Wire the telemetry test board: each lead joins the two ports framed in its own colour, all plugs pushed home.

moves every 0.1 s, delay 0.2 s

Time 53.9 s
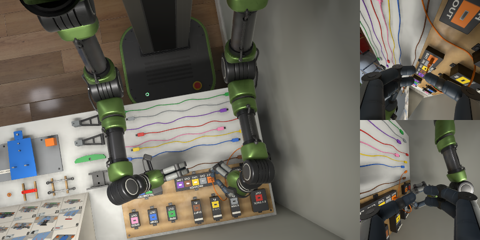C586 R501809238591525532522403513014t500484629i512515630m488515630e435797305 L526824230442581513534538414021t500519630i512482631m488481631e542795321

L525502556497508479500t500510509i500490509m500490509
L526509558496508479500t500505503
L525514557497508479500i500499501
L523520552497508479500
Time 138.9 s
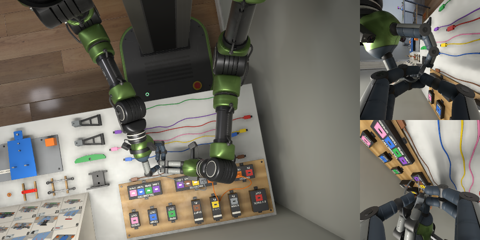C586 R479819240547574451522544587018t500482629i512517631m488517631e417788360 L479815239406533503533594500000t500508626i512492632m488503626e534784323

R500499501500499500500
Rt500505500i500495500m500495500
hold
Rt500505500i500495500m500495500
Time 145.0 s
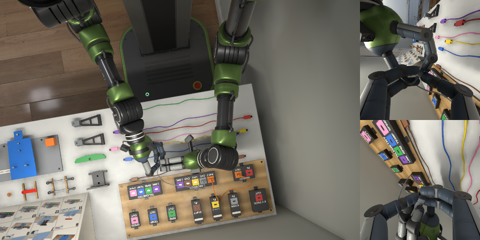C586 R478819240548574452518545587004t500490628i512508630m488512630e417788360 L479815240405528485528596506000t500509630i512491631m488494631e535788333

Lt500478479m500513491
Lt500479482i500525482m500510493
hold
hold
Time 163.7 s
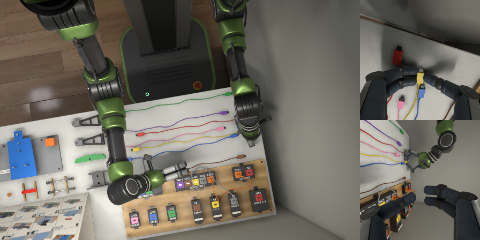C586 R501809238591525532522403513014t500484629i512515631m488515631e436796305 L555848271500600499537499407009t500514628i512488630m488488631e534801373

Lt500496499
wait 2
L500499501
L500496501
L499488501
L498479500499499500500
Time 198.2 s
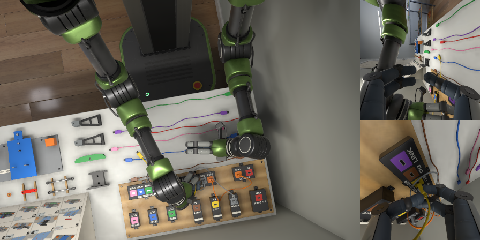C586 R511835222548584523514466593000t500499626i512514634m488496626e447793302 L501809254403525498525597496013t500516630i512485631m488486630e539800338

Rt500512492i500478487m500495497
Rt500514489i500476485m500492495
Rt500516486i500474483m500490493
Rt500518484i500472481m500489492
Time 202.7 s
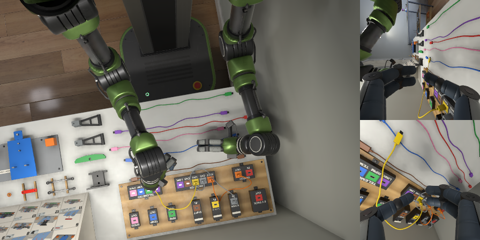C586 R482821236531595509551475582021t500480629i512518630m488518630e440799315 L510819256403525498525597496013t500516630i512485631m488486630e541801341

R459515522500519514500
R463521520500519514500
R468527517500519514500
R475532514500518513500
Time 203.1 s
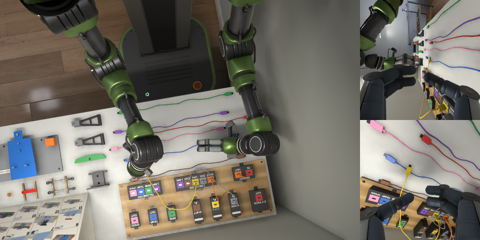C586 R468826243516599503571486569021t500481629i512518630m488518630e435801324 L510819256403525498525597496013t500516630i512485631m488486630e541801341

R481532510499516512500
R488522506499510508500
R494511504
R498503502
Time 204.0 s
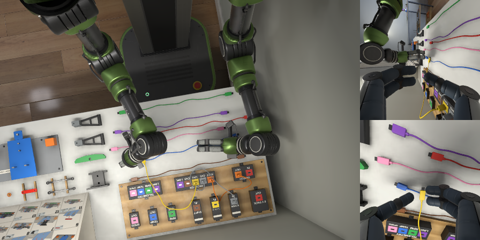C586 R458839247500600500586500551021t500481629i512518630m488518630e433802330 L510819256403525498525597496013t500516630i512485631m488486630e541801341

R495497506502486499500t500480513i500520513m500520513
R494496507502481499500
R493495508502478498500t500489510i500509509m500509509
R492495509502476498500i500505504m500505504
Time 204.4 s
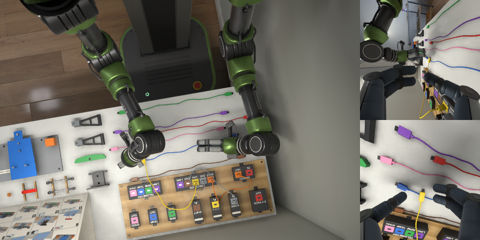C586 R457838249500600501581499559055t500463638i512535639m488535639e432802332 L510819256403525498525597496013t500516630i512485631m488486630e541801341

R492495509502476498500t500497502
R492496509502476499500m500502501
R493496509502476499500
R493496509502476499500
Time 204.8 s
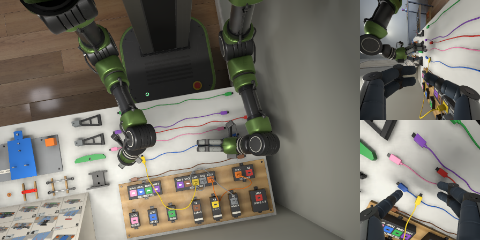C586 R455837251501600504561496579070t500456644i512543645m488542645e429803337 L510819256403525498525597496013t500516630i512485631m488486630e541801341

R493496509502477499500
R493495509502477498500
R492495509502477498500
R492495509502476498500
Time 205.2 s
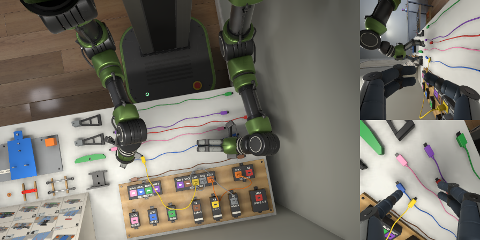C586 R452835254501600508537493593070t500456644i512543645m488543645e426802342 L510819256403525498525597496013t500516630i512485631m488486630e541801341

R493496508502477499500
R494496508502479499500
R495497506501485499500
R497498504501491499500
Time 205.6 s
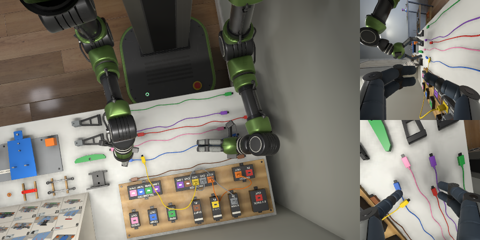C586 R450834257500599510510490599070t500456644i512543645m488543645e425802346 L510819256403525498525597496013t500516630i512485631m488486630e541801341

hold
hold
hold
R500505494
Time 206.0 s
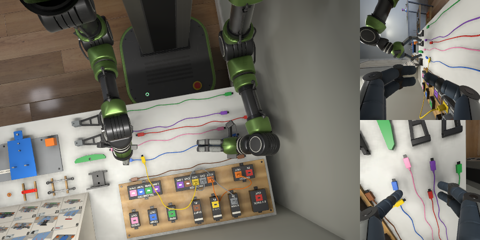C586 R449833258500599511499489599070t500456644i512543645m488543645e425802348 L510819256403525498525597496013t500516630i512485631m488486630e541801341

R500511487
R500516481
R500518479
R500518484
R500516492499499500500
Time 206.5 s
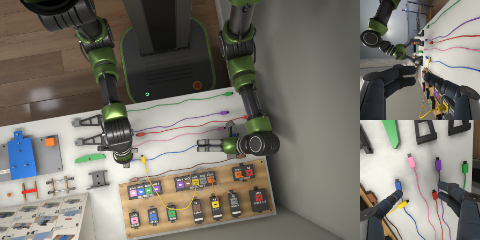C586 R449836254500599512499488599070t500456644i512543645m488543645e426802345 L510819256403525498525597496013t500516630i512485631m488486630e541801341

R499510506
R499505517
R500501527
R500499531
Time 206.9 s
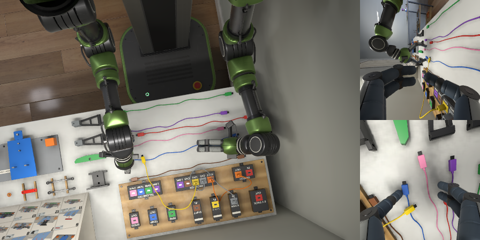C586 R449842250500599512499488599070t500456644i512543645m488543645e427802343 L510819255403525498525597496013t500516630i512485631m488486630e541801341

R500493525500501500500
R501487515500503500500t500504495i500496495m500496495
R503487503500509501500t500512485i500488485m500488485
R506491495499515501500i500488486m500488486
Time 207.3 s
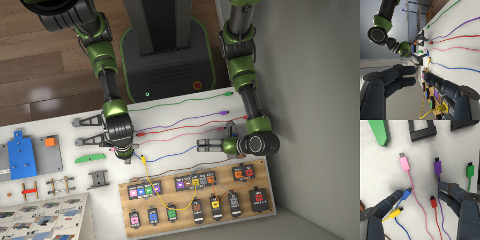C586 R449842259500599511499489599070t500456644i512543645m488543645e424801352 L510819256403525498525597496013t500516630i512485631m488486630e541801341

R508496490498520501500t500511490i500490491m500490491
R509498489498523501500t500510496i500490497m500490497
R509499488498524501500t500510499i500488499m500489499
R509499489498524501500t500504499i500497499m500497499
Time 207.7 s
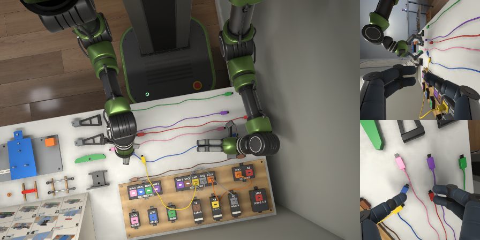C586 R451839259500599510513490599045t500468630i512530631m488530631e424802350 L510819255403525498525597496013t500516630i512485631m488486630e541801341

R509499488498524502500t500513494i500491496m500490496
R509499489498524502500t500503500i500499500m500498500
R509500488498524502500t500511495i500491497m500491497
R509500488498524501500t500498503i500499502m500500502
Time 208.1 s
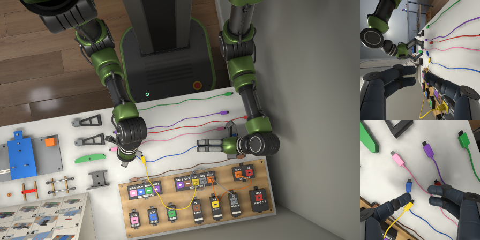C586 R454838255502600507540493591028t500477628i512522630m488522630e426802343 L510819256403525498525597496013t500516630i512485631m488486630e541801341

R509500489498524501500t500505498i500496499m500495499
R509499489498524501500t500496503i500502502m500502502
R509499489497524502500
R509499489497524502500
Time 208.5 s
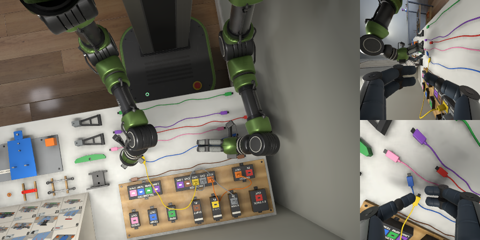C586 R457839250502600505564495576017t500483627i512517629m488517630e429802336 L510819256403525498525597496013t500516630i512485631m488486630e541801341

R510499489498524502500
R509499489498523501500
R507499491499518501500
R504500494499512501500
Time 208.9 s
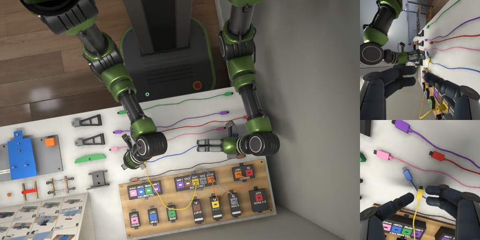C586 R460839246500600501583499555020t500481629i512518630m488518631e433802329 L510819256403525498525597496013t500516630i512485631m488486630e541801341

hold
hold
R500499501
hold
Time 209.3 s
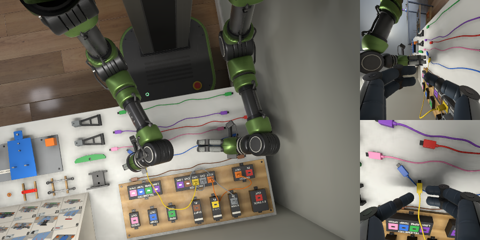C586 R462839244499600500592501540020t500481629i512518630m488518631e436801324 L510819256403525498525597496013t500516630i512485631m488486630e541801341

hold
R498498503500497499500t500491500i500509500m500509500
R496497507501492498500t500483505i500517505m500517505
R493495511502486497500t500480513i500520513m500520513
R490493515503482497500t500486513
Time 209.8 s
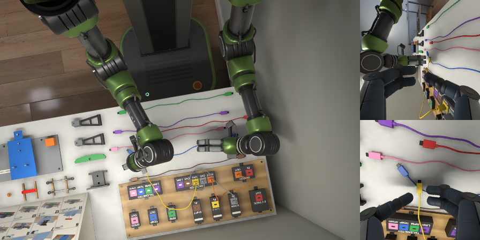C586 R462838244500600500591500541028t500477629i512521631m488522631e436801324 L510819256403525498525597496013t500516630i512485631m488486630e541801341

R489492516503479496500t500489510i500509509m500509509
R488492517503478496500i500505504m500505504
R489492517502477496500
R489492517502478496500i500502501
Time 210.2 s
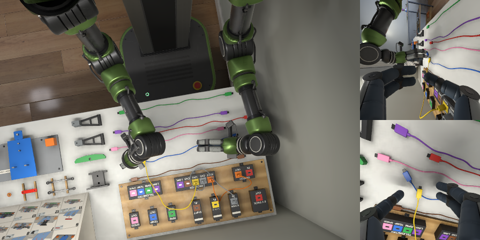C586 R459836249503600504580495559065t500458643i512540644m488540644e433802330 L510819256403525498525597496013t500516630i512485631m488486630e541801341

R490493515502481497500
R493495512502486498500
R496497507501491499500
hold
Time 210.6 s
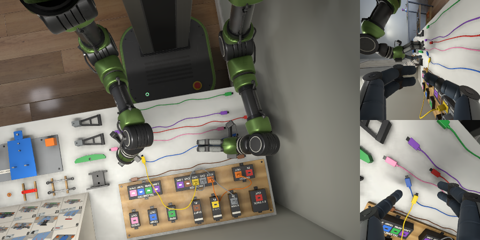C586 R455834254506600508563490577070t500456644i512543645m488543645e429803337 L510819256403525498525597496013t500516630i512485631m488486630e541801341

R499499502
hold
hold
hold
R500509501
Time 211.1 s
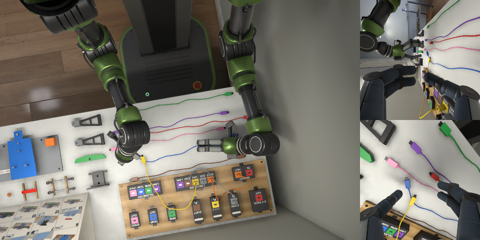C586 R455833255506599509558489580070t500456644i512543645m488543645e428803339 L510819256403525498525597496013t500516630i512485631m488486630e541801341

R499518501
R499524501
R500523501
R503516505500499500500
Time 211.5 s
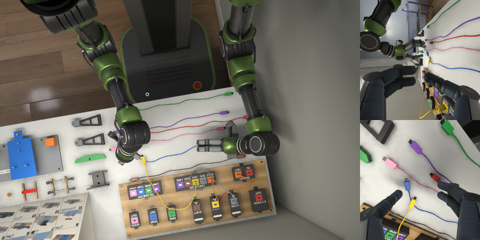C586 R455837255506599509559489580070t500456644i512543645m488543645e427803340 L510819256403525498525597496013t500516630i512485631m488486630e541801341

R507509511
R512503518
R516500523
R515494522
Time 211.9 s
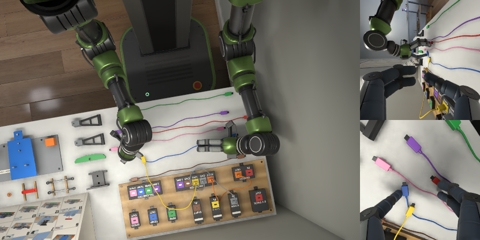C586 R456842257506599509558489581070t500455644i512543645m488543645e426802342 L510819256403525498525597496013t500516630i512485631m488486630e541801341

R512490517500501500500t500504495i500496494m500496494
R507488504500505500500t500512485i500488485m500488485
R503490493499509501500t500512486i500488486
R501493483499514502500t500511490i500490491m500490491
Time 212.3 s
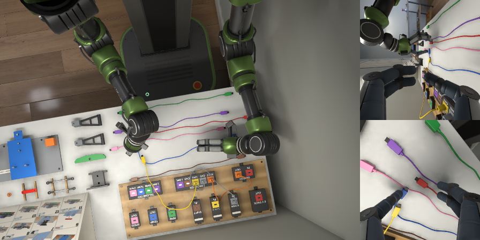C586 R461840263506599509558490581065t500458642i512540643m488540643e424802345 L510819256403525498525597496013t500516630i512485631m488486630e541801341

R500496479498516502500t500510496i500490497m500490497
R500498477498518503500t500510499i500488499m500489499
R500499477498518503500t500504499i500497499m500497499
R500499477497519503500t500513493i500491496m500491496
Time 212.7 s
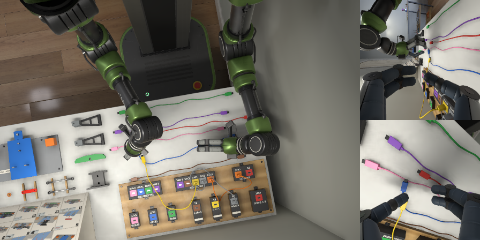C586 R461838258505600506570492571037t500472630i512526631m488526631e427803340 L510819255403525498525597496013t500516630i512485631m488486630e541801341

R501499477497518503500t500503500i500499500m500498500
R501500477497518503500t500511495i500491497m500491497
R501500478498517503500t500499503i500499502m500499502
R500500483498514503500t500505498i500495499m500495499
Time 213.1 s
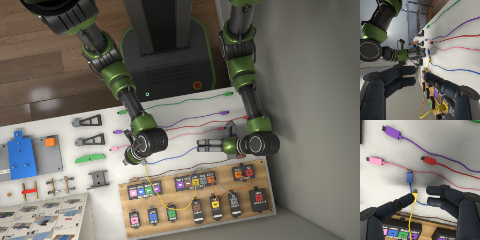C586 R461838250503600502584496554021t500482627i512519629m488519629e432802332 L510819256403525498525597496013t500516630i512485631m488486630e541801341

R500499489499510502500t500496503i500502502m500502502
R500499495499505501500t500497502
hold
hold
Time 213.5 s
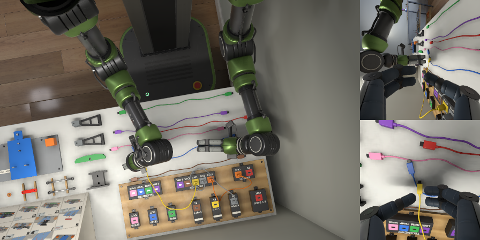C586 R462839244500600501592500540016t500483627i512516630m488516630e436801325 L510819255403525498525597496013t500516630i512485631m488486630e541801341

hold
R500508500
R500516499500499500500
R499522499
R499522500
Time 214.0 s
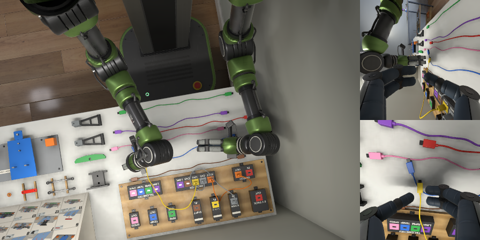C586 R462839243500600500592500539020t500481629i512518630m488518630e436801324 L510819256403525498525597496013t500516630i512485631m488486630e541801341

R499518500
R500514501
R500508501
hold
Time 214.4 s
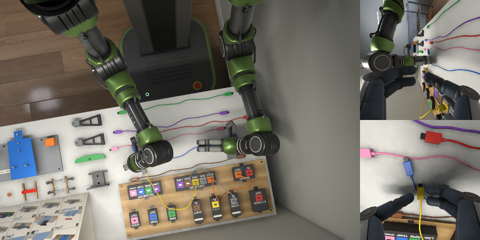C586 R462846243500600500592500540020t500481629i512518630m488518630e436801325 L510819256403525498525597496013t500516630i512485631m488486630e541801341

hold
Rt500503501i500496500m500496500
Ri500495500m500495500
Rt500504501
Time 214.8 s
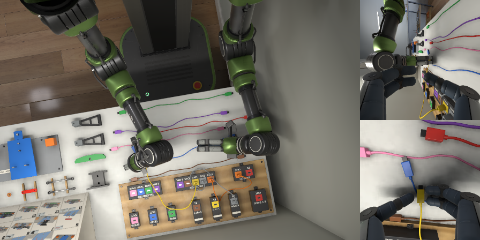C586 R462848243500600500592500540020t500481628i512518630m488518630e436801325 L510819256403525498525597496013t500516630i512485631m488486630e541801341

Rt500504501i500495500m500495500
Ri500495500m500495500
Rt500499501i500499500m500495500
Rt500501500i500498499m500498499
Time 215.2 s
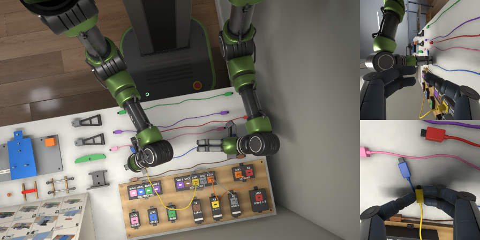C586 R462848243500600500592500540011t500485629i512513631m488513631e436801325 L510819256403525498525597496013t500516630i512485631m488486630e541801341

Rt500504499i500497498m500497498
Rt500506497i500495497m500496497
hold
Rt500505498
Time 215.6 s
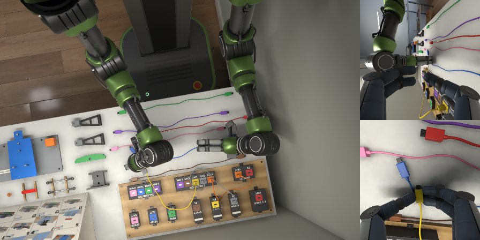C586 R462848243500600500592500540009t500485629i512512631m488511631e436801325 L510819256403525498525597496013t500516630i512485631m488486630e541801341

hold
hold
R500500502
R500497502
R500489502500499500500
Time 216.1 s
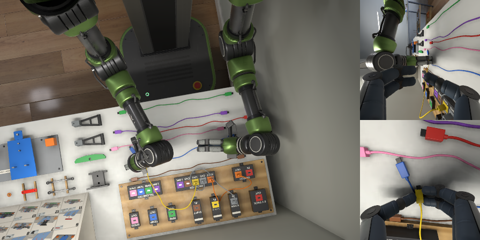C586 R462848243500600500592500540009t500486628i512512630m488511630e436801325 L510819256403525498525597496013t500516630i512485631m488486630e541801341

R500480501499499499500
R501472501495496499500
R503470501491493498500
R505470502486489497500
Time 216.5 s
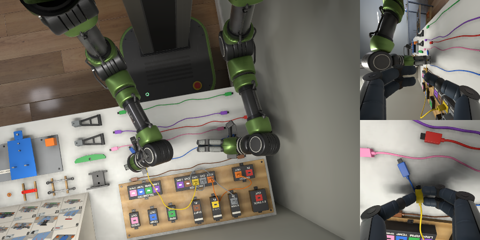C586 R462844243500600499591500541009t500486628i512512630m488511630e436801325 L510819256403525498525597496013t500516630i512485631m488486630e541801341

R506471502484487496500
R506472502482486496500
R507473501482486496500
R509475501481486496500
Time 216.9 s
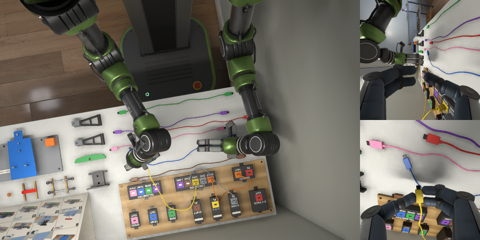C586 R464834243505599484586504552009t500486628i512512630m488511630e433802331 L510819256403525498525597496013t500516630i512485631m488486630e541801341

R511477500481486496500 L499499500
R515480500481486496500 L495498497
R518483500482486496500 L489496492
R521486499482485496500 L476492483
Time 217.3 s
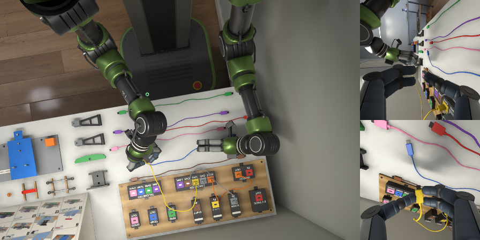C586 R467826242513593465576513563009t500486628i512512630m488511630e427803340 L510819255403525498525597496013t500516630i512485631m488486630e541801341

R522488499482485496500 L465489473
R522488499482486495500 L457486467
R521488499483487495500 L456486466
R516491499486489496500 L464488473
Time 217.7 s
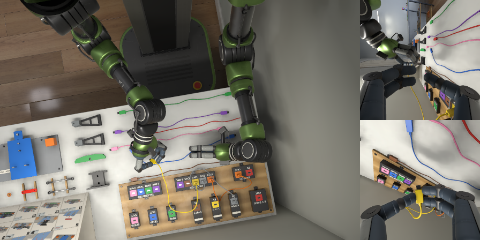C586 R475821241525583450566524572009t500486628i512512630m488511630e422802347 L502816249403525498525597496013t500516630i512485631m488486630e540800336

R511493500490492498500 L475491481
R506496501 L487495491
hold
hold
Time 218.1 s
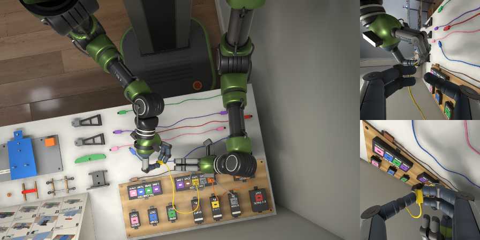C586 R480818241534573442558532575009t500486628i512512630m488511630e417801351 L491813240403525498525597496013t500516630i512485631m488486630e538797327

L500499501
R500500501
hold
hold
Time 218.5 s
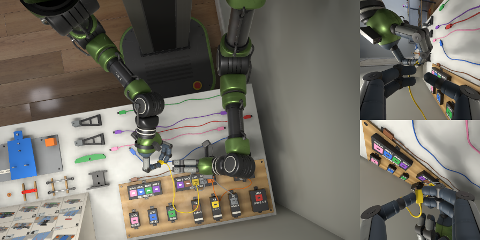C586 R480817241535573441557533575009t500486628i512512630m488511630e417801352 L490812239403525498525597496013t500516630i512485631m488486630e537797326

hold
L492502502500499499500
L484504502
L476506503500498498500
L474506502
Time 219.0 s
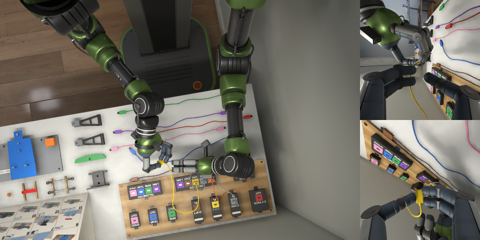C586 R480817241535573441558533575009t500486628i512512630m488511630e417801352 L489813239403526498526597496013t500516630i512485631m488486630e537797326

L477506502
L482504501
L488503501
Rt500506497m500500501
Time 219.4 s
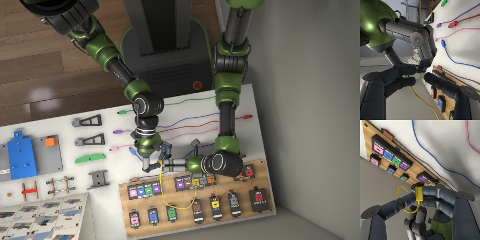C586 R480818241535573441558533575008t500486629i512512630m488509629e417801352 L481815240404527496527596497013t500516630i512486630m488486630e535797327

Rm500501501
Lt500496500i500498502m500504500
Rt500504498i500497499m500499499 Lt500495500
Ri500496499m500498499 Lt500495500m500504500
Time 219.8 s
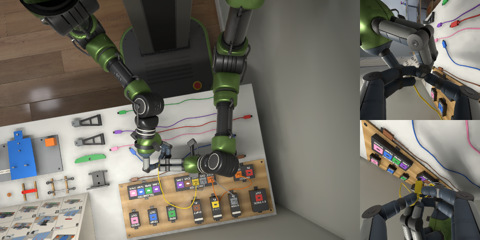C586 R480818241535573441558533575006t500487628i512511630m488509629e417801352 L479816240404527496527596496013t500516630i512486630m488486630e534797327

Lt500495500m500504500
Lt500495500m500504500
Rt500505498 Lt500499500m500504500
Ri500496498 Lm500505500
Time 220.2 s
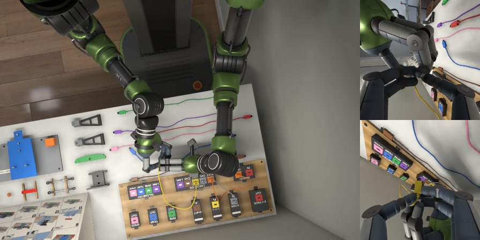C586 R480818241535573441558533575005t500487628i512510630m488508629e417801352 L479816240404527496527596496005t500510630i512486629m488490630e534797327

Lm500505500
Rm500499500
Lm500505500
Lt500497498i500501500m500501499
